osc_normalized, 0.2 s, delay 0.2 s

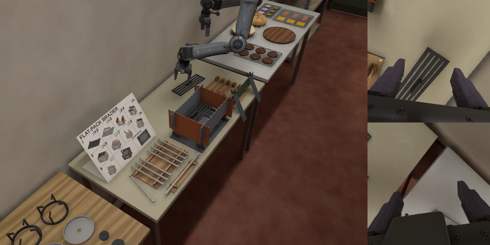R 275 -161 233, 0 0 -100, 34 -94 0, 94. L 412 322 144, 10 -6 -99, 97 -23 11, 78. Base. Camera 288 2019 1389, 5 -72 -69, -100 -7 0

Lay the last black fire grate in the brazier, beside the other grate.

[0.000, 0.000, 0.000, 0.000, 0.000, 0.000, -1.00, -0.065, -0.222, -0.125, -0.007, 0.050, 0.486, -0.65, 0.000, 0.000, 0.000]
